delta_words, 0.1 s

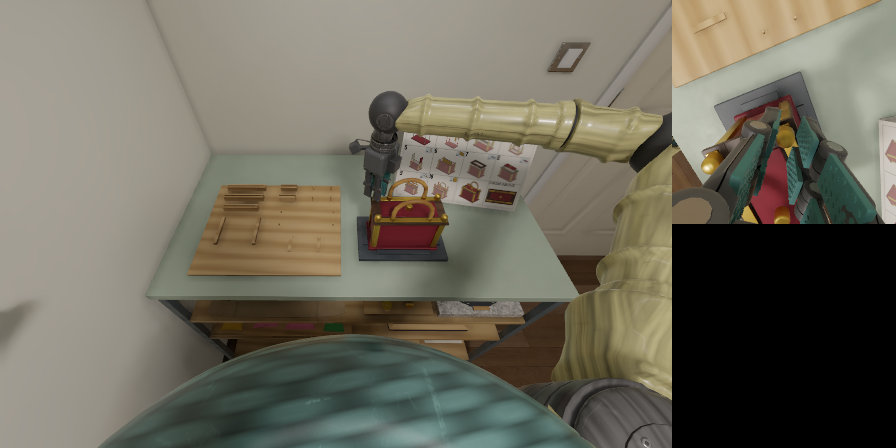R 111 542 563, -1 100 0, 62 1 78, 18. Base. Head -10 51. Camera 722, 0 78 63, 100 0 0

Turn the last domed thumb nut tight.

R right 2 down 10 ccw 5 B500500500
